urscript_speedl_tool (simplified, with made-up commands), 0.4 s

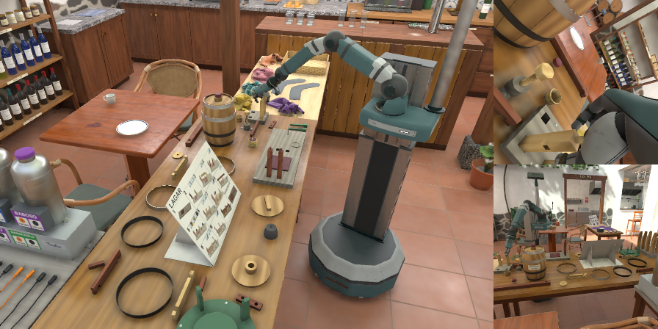R 93 909 1942, 8 94 33, -97 0 25, 25, tips 15 19 124, 16 74 125, 6 43 74. Base. Camera 1049, 0 57 82, 100 0 0

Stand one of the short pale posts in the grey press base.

speedl(in_tool([0.000, 0.000, 0.000, 0.00, 0.00, 0.00]), a=5)
rq_move(211)
set_thumb([0.000, 0.016, 0.000])
set_index([-0.002, -0.010, 0.000])
set_middle([0.000, 0.000, 0.000])
set_base([0.000, 0.000, 0.000])
